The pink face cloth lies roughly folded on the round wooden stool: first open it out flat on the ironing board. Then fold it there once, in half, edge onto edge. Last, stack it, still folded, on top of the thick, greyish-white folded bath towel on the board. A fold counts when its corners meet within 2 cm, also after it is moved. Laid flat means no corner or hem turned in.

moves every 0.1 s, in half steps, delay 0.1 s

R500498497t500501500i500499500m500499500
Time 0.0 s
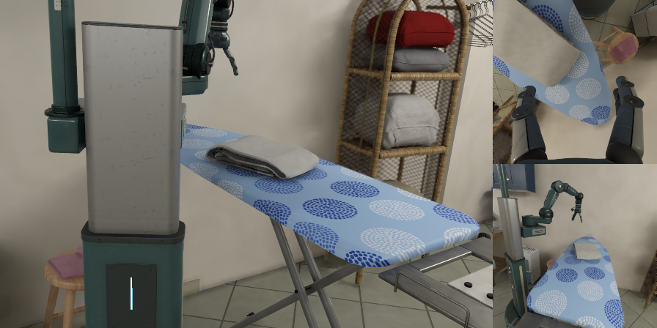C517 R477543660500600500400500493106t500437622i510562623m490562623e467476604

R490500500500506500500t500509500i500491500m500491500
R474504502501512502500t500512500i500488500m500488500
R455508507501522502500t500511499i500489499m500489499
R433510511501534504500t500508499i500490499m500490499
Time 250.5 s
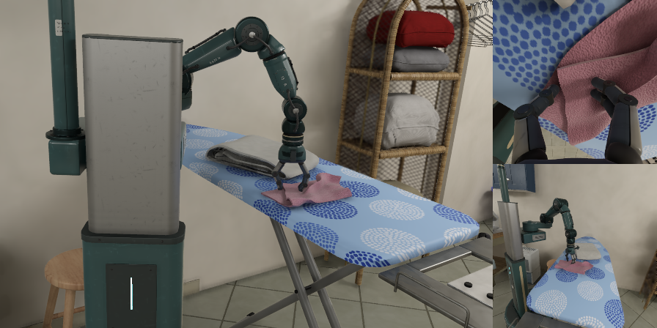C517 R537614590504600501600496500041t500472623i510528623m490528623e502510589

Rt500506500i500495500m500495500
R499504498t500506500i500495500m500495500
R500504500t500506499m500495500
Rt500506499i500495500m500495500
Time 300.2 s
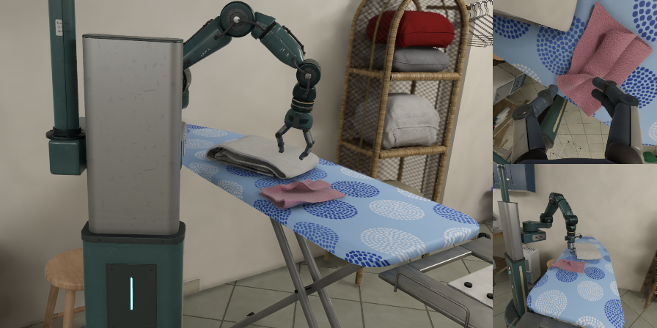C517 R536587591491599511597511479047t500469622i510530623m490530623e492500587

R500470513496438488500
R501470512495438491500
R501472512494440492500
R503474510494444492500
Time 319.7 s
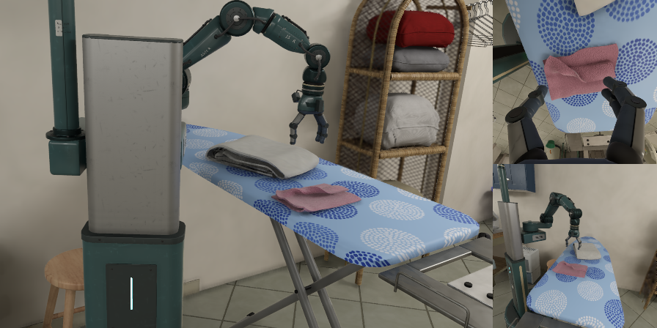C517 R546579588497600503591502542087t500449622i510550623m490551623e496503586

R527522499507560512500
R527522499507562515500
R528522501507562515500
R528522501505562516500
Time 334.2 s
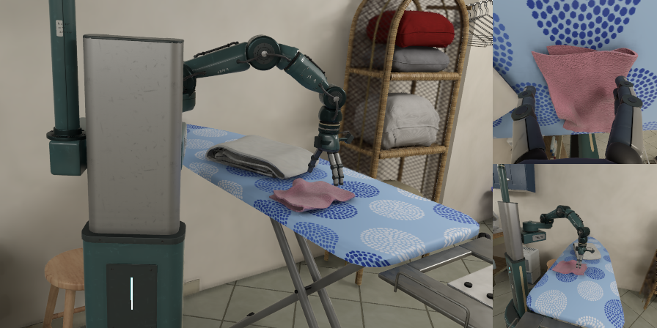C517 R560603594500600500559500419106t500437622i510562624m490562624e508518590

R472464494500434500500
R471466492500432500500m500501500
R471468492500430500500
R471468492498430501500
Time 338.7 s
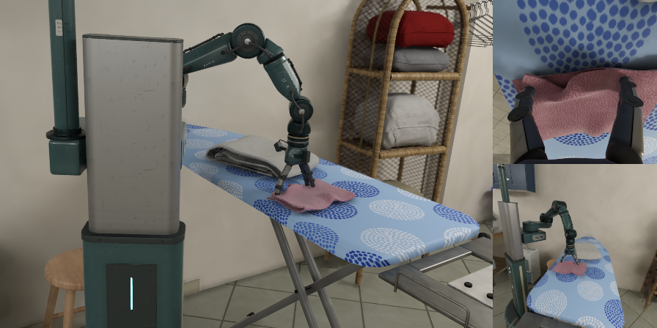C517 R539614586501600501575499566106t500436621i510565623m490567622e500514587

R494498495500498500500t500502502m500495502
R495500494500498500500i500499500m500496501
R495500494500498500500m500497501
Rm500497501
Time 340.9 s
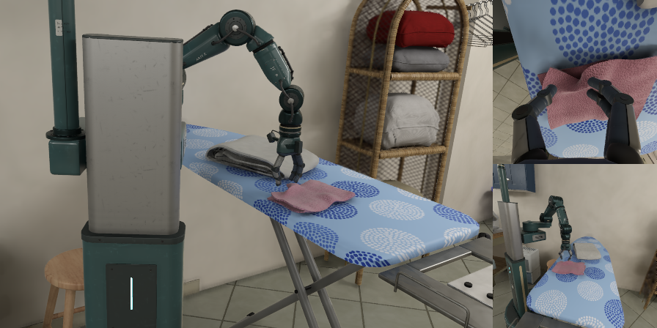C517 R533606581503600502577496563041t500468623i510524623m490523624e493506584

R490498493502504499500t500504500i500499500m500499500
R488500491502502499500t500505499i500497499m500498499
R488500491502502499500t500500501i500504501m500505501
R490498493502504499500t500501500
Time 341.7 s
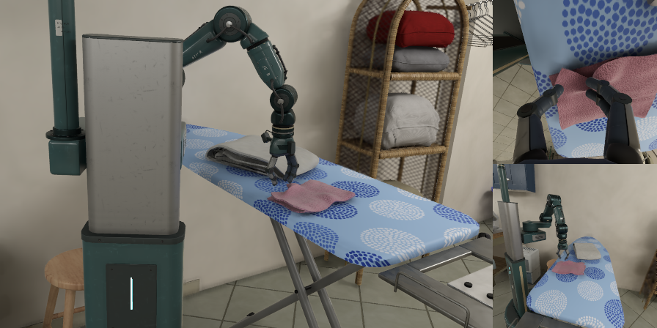C517 R529606578506600505580493559030t500477622i510522623m490522623e489504581

R490504493502502499500
R490504493
R490508493500502500500
R490510493
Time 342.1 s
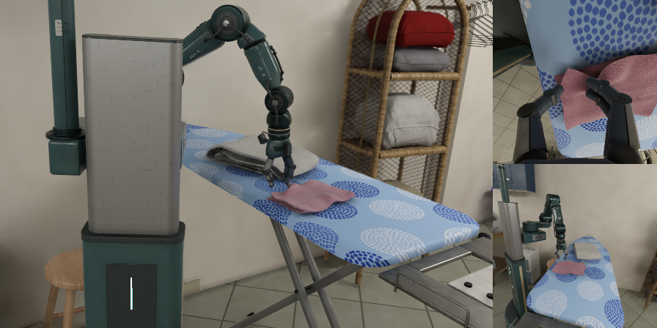C517 R526607577507600505581491558030t500477622i510522623m490522623e489504580

R490510493
R492510493
hold
hold
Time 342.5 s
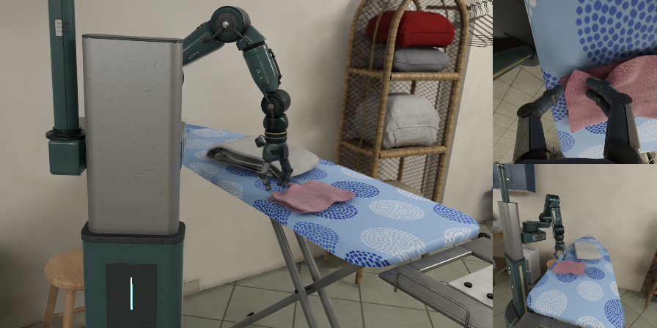C517 R525609575507600505581491558030t500477622i510522623m490522623e489505579

hold
R499510498e499512498
R500520497
R499522498
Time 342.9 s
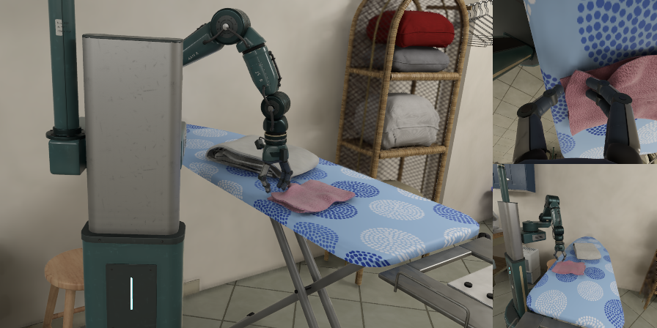C517 R525611575507600505581492558030t500477622i510522623m490522623e489507579

R500520497
R500512497
hold
hold
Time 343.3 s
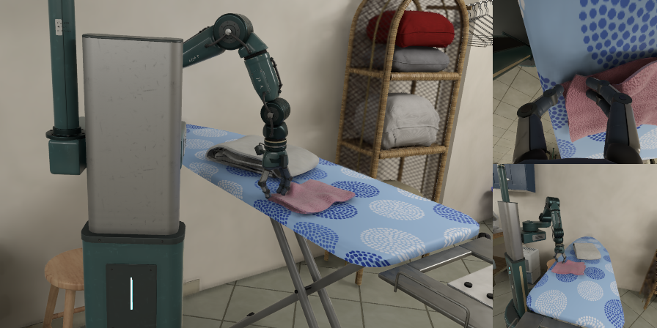C517 R525614575507600505581491558030t500477622i510522623m490522623e491509578

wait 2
Rt500501500i500498500m500499500
R500500500t500505500i500495500m500495500
hold
R500500500t500505500i500495500m500495500
Rt500505500i500495500m500495500
R500500500t500505500i500495500m500495500
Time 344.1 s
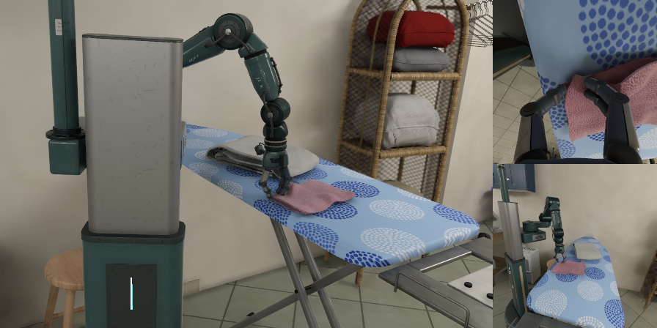C517 R525614575507600505581491558021t500482622i510517623m490518623e491509579

Rt500505500i500494500m500495500
R500500500t500505500i500494500m500495500
R501500502t500506500i500494500m500494500
Ri500495499m500493499
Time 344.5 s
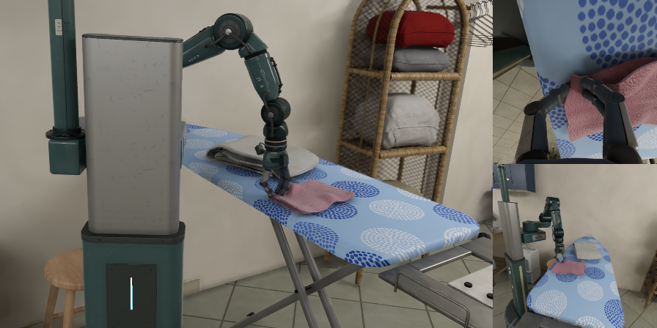C517 R525614575507600505581491558014t500486623i510513624m490515624e491509579

Rt500503499i500498499m500495499
Rt500514494i500489496m500490496
Rt500523488i500483492m500483492
R500498500t500523487i500483492m500482492
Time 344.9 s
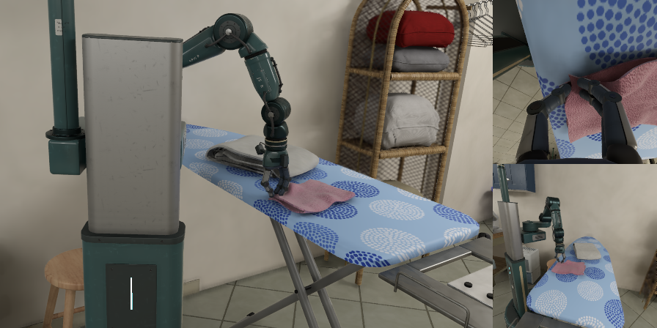C517 R525614575507600505581491558002t500491622i510506622m490511623e491509579

R500488500t500516491i500491496m500484493
R500478500t500512494i500496499m500485494
R499468498498500504500t500508496i500497499m500487495
R499464498t500506497i500498499m500490496
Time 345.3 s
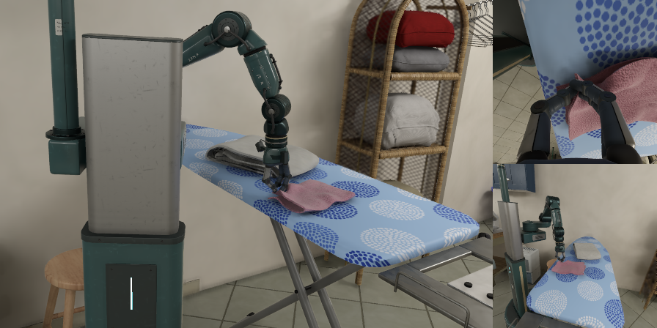C517 R525610575507600505581492558000t500497619i510500620m490510623e489506580

R500464500498500504500t500504498i500499500m500492497
R500470500t500502500i500501501m500494498
R500482500t500501500i500501501m500495498
R500494500t500500501i500502501m500496498
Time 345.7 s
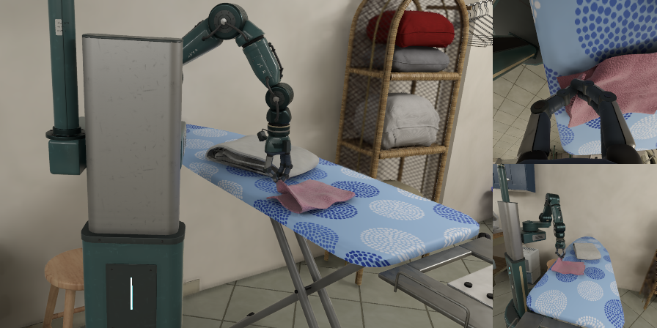C517 R526603575504600503581494558000t500496620i510502621m490509623e487502580

Rm500497499
Rt500499500i500502501
Rt500499500m500498500
Ri500502501m500499500
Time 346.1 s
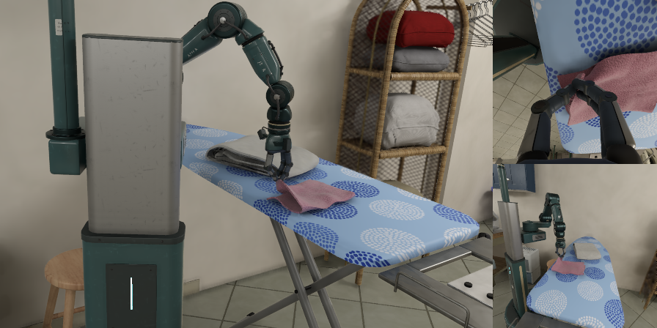C517 R526603575504600504581495558000t500495621i510503622m490508623e487502580

hold
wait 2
Rt500499501
hold
hold
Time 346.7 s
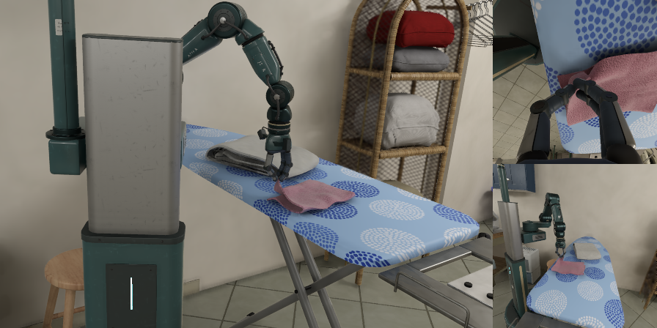C517 R526603575504600504581495558000t500493622i510504622m490507623e487502580

Rt500498500i500504501
hold
Ri500503501
hold
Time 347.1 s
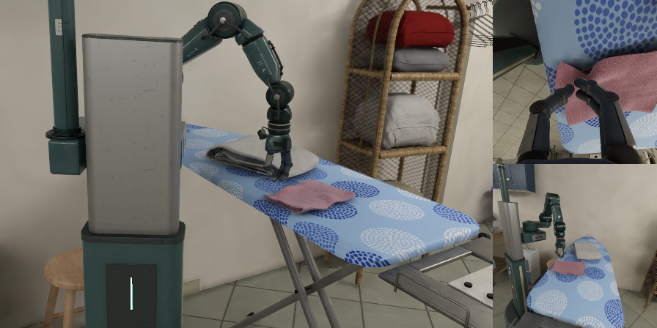C517 R526603575504600504581495558001t500492622i510507623m490507623e487502580

Rt500499500i500501500m500501500
R506496505498506501500t500490500i500510500m500510500
R519490515497514502500t500482500i500518500m500518500
R533486523496526505500t500476500i500524500m500525500
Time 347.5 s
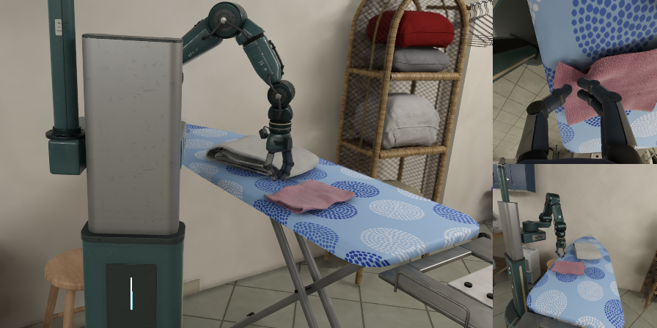C517 R527602576504600503583496555011t500486622i510512623m490512623e487502581

R542484528496538505500t500474500i500527500m500527500
R544488527498544504500t500480500i500521500m500521500
R540494522498548501500m500513500
R533500517497550500500
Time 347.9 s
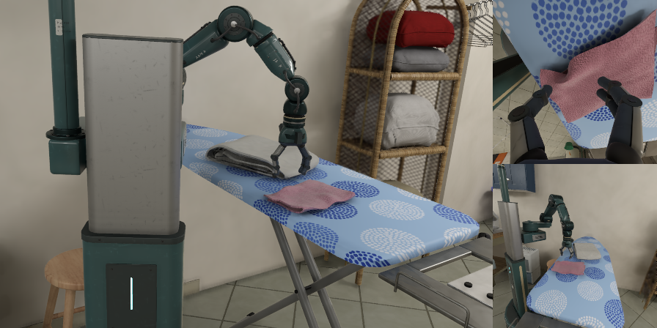C517 R537600583500600499597500524069t500457623i510541624m490541623e493505585

R532502516498552497500
R531502514498552497500
R529502515499552498500
R529502515500552497500
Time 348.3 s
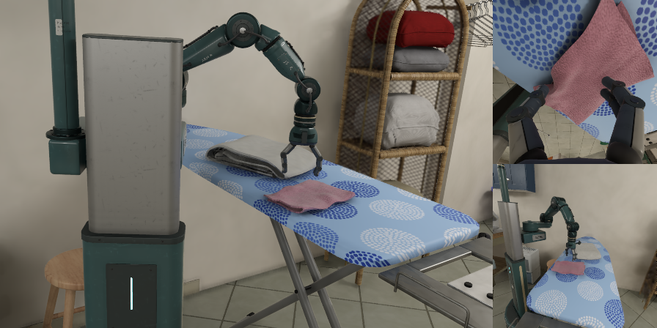C517 R543600586501600497600499490073t500456622i510543624m490543623e497508587

R531502514499550496500
R530502512498550497500
R530502512498552497500
R529502515499552496500
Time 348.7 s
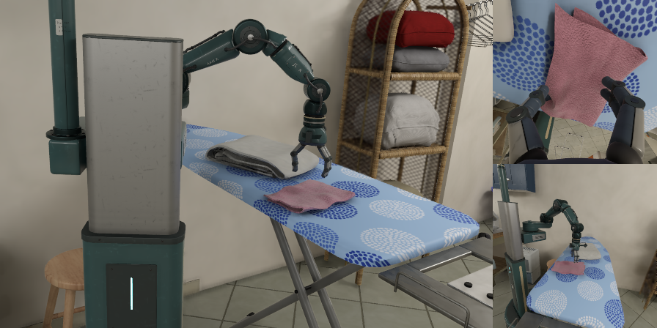C517 R551601589501600495586497448073t500456622i510543624m490543623e502513590

R529502515499550496500
R529502515499550496500
R531502514499552496500
R530502512498550494500
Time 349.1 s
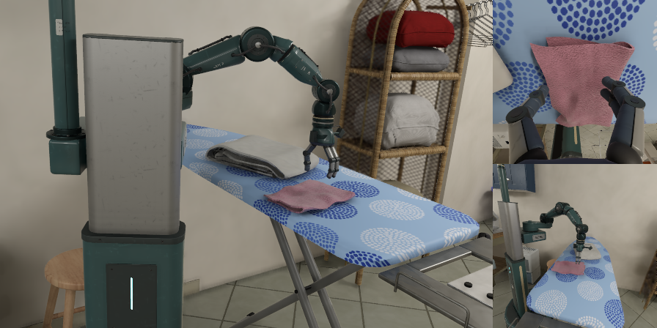C517 R559602593502600494559494420073t500456622i510543624m490543623e507518591

R528504514498548494500
R523512513499542496500
R517522509500532497500
R510526503500518497500
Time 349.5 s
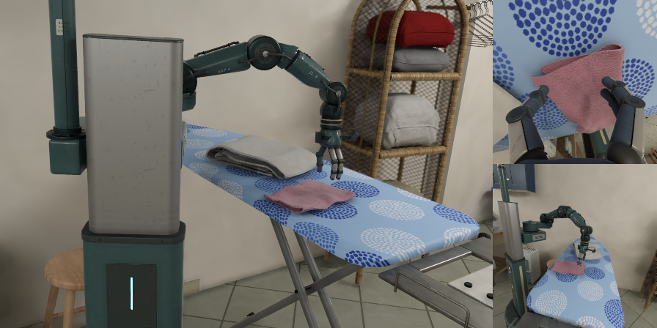C517 R564604595502600492534492406073t500456622i510543624m490543623e510522593

R503528500
R497520500500502500500
R497508500
R499500498
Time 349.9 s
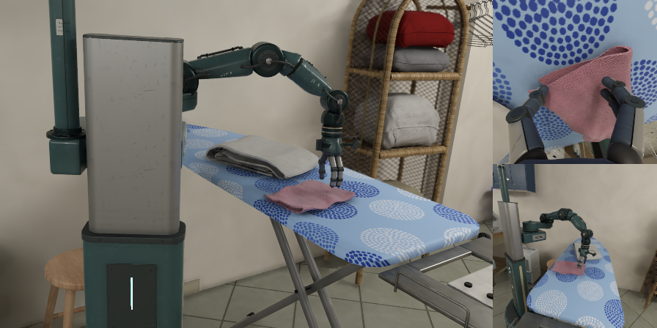C517 R565609596502600492528491404073t500456622i510543624m490543623e513526593

hold
hold
hold
R499506498
R500512500
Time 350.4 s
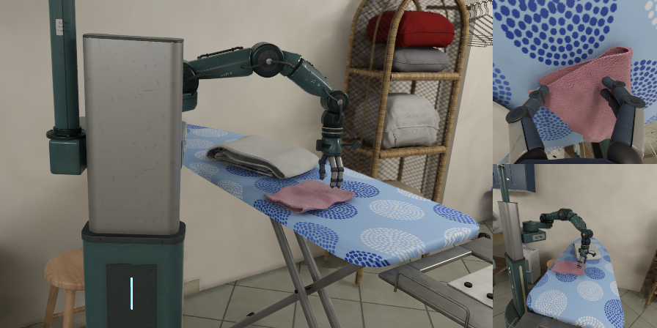C517 R565610596502600492528491404073t500456622i510543624m490543623e513527593

R501516502
R501516502
R502516499
R500514497
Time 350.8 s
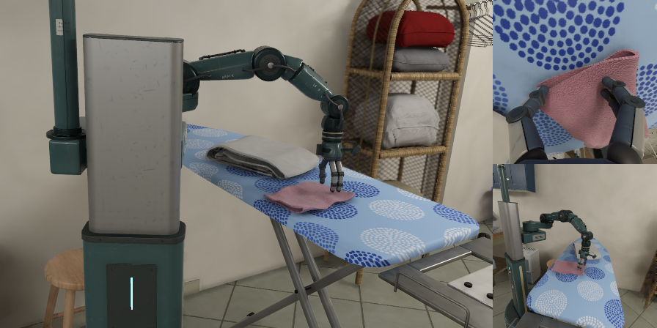C517 R566614596502600492528491404073t500456622i510543624m490543623e514529593

R499508498
hold
R500504500500500500500
Ri500501499
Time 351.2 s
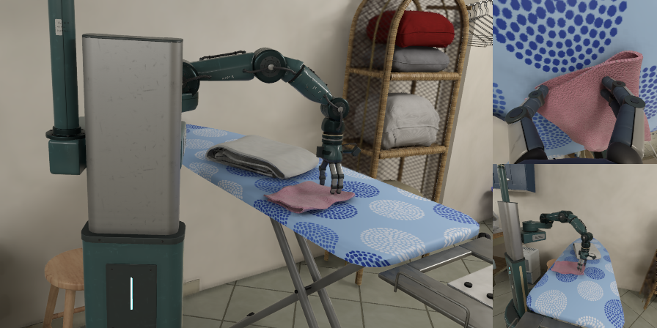C517 R566614596502600492528492404074t500455622i510543624m490543623e514530593

Rt500496500i500505499m500504500
R500504497500498500500t500486499i500515499m500515499
R501504494500494500500t500478498i500523498m500523498
R501504494500494500500t500479497i500522497m500523496
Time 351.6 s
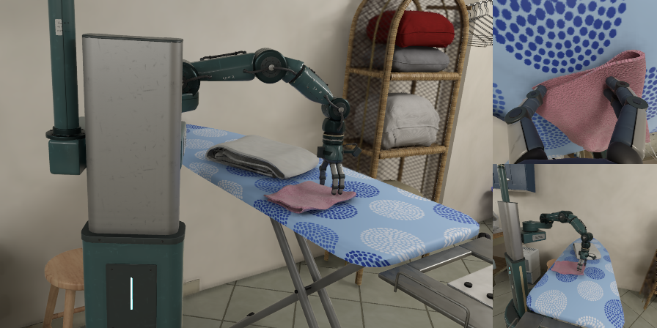C517 R566614595502600493529493405088t500449622i510552623m490552624e515530593

R502502496500494500500t500489498i500516496m500516496
R500502497500494500500t500497500i500504499m500501500
R500502497500496500500t500502502i500494503m500494503
R501500494500496500500t500504502i500492503m500492503
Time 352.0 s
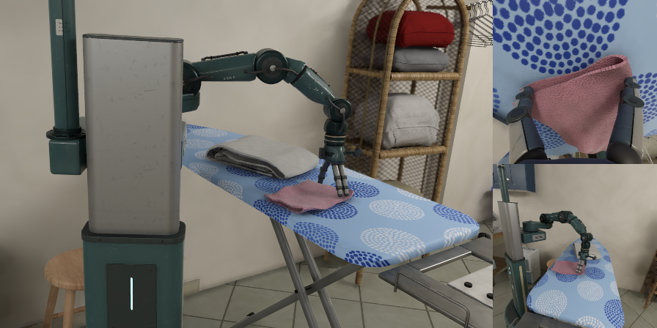C517 R567615594502600494533494406106t500434621i510570620m490569621e515530591

R501500494500494500500t500506502i500494502
R502502493t500506503
R502502493499496498500t500505502
R502502493499496498500t500505502
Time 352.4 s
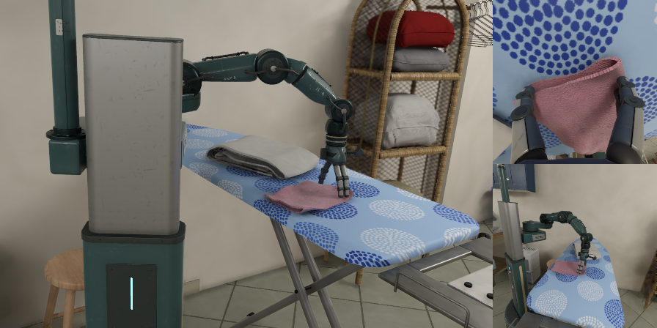C517 R568614594502600495537494407106t500435622i510563623m490563623e516530590

R501502492500496500500
R501502492t500505502
R502502493500498500500
Rt500505502
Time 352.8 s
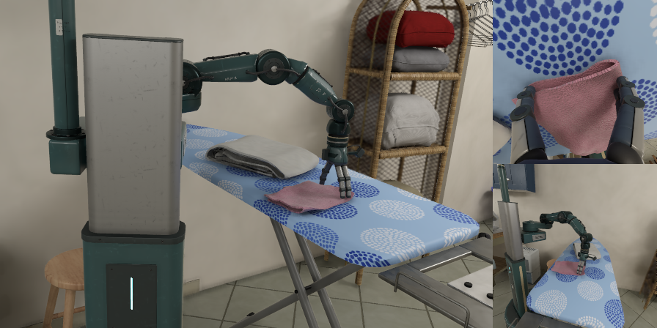C517 R569615592502600496539495408106t500436622i510563623m490563623e517531589

R499500496497498500500
hold
R499502498t500505502
R497500500t500506502i500495500m500496500
R499486498500500500500t500513501i500488500m500488500
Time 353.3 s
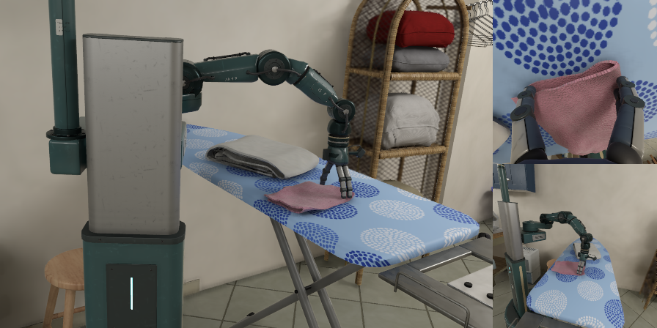C517 R569614592502600495540495408106t500437622i510563623m490562623e517531589

R497470500t500512500i500488500m500488500
R493466500502498499500t500509499i500489500m500489500
R488470504502496499500t500506499i500489500m500489500e485482504
R486478505500494500500t500505499i500488500m500489500e482490506
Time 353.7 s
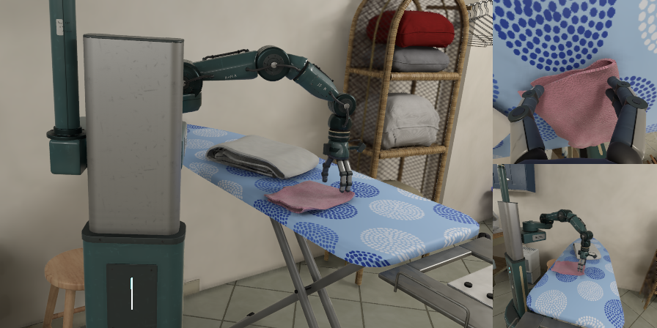C517 R568609592502600496541496409084t500450623i510548623m490548623e515526590

R485488507497494500500t500505500i500489500m500489500
R483494508497494500500t500506500i500489500m500489500
R485496509499494498500t500508500i500489500m500488500
R485494509499492498500t500509500i500495500m500495500
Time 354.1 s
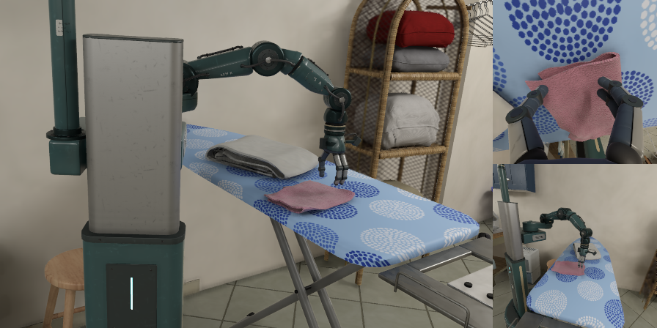C517 R565607594503600495545494411064t500457623i510535623m490535623e512524592

R483494508497492500500t500509500i500495500m500495500
R483496508497492500500t500508500
R483496508499494498500t500501500i500498500
R483496508499494498500t500511498i500488498m500488498
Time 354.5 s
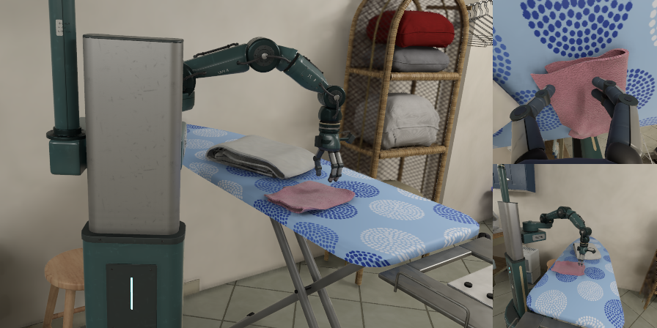C517 R562606596504600494550493414048t500467623i510529623m490529623e509522594

R483496508499492498500t500503500i500499500m500499500
R483496508499492498500t500510498i500494499m500494499
R483496508497494500500t500499500i500504500m500504500
R485498509498494501500i500504500
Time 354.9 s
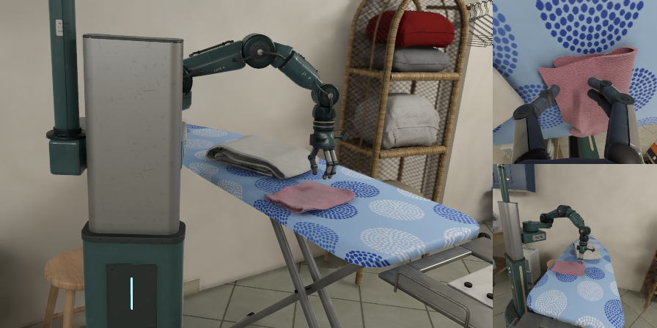C517 R559605598505600493554491416037t500473622i510524623m490524623e506521595

R485500509500494500500t500497501
R485502509499496498500
R486504511499498498500
R489508511500498500500
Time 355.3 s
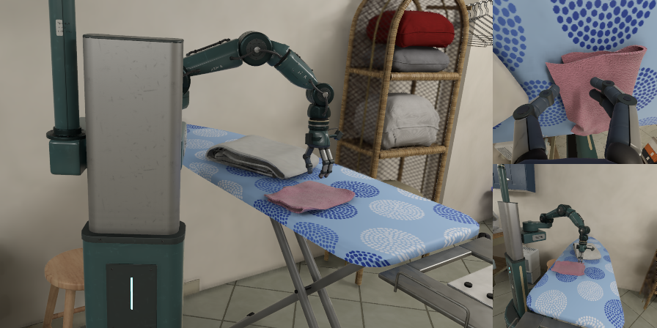C517 R556606601506600492557490419042t500471622i510528623m490527623e503520597

R489510509
R490510510
R490510510
R490508510
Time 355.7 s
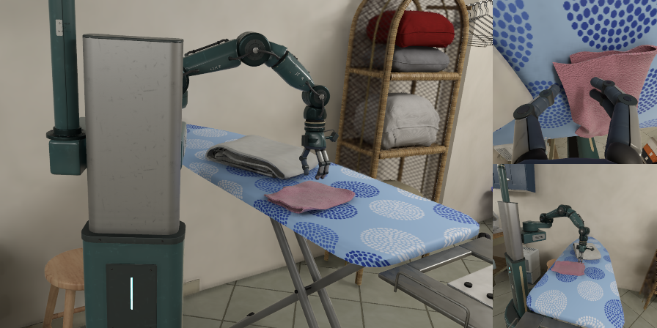C517 R554608603506600492558490419042t500471622i510528623m490527623e503521599

R490508507
R494504505
hold
R499498498
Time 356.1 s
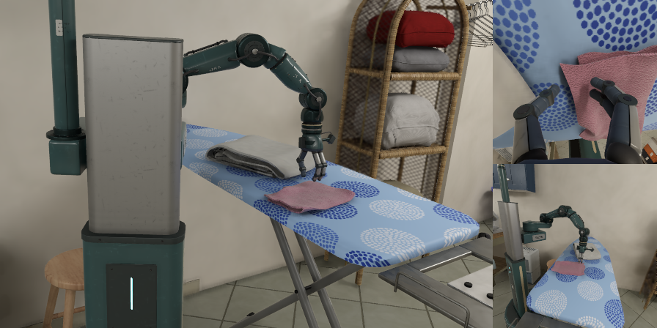C517 R553610605506600492558490419042t500471622i510528623m490527623e502521600

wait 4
R498498497
hold
hold
hold
R502508496
R505518494
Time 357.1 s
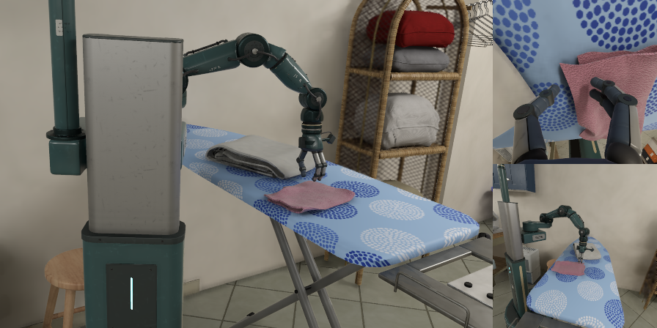C517 R553610605506600492558490419042t500471622i510528623m490527623e503522599

R505522494
R502520493501500502500
R501512494
hold
